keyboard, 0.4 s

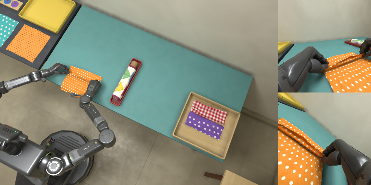R -312 1599 527, 12 91 39, 27 -40 87, 0, tips 14 39 125, 20 51 126, 4 49 125, -12 47 121, -27 49 109. L -523 1590 622, 74 67 -5, -43 41 -81, 0, tips 13 -41 124, 21 -50 125, 3 -49 127, -13 -47 122, -28 -49 109. Base. Camera 1626, 1 96 28, 100 -1 0

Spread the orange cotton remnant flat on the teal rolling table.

R> r2 L> d2 r8 w6 k1 e1 l1
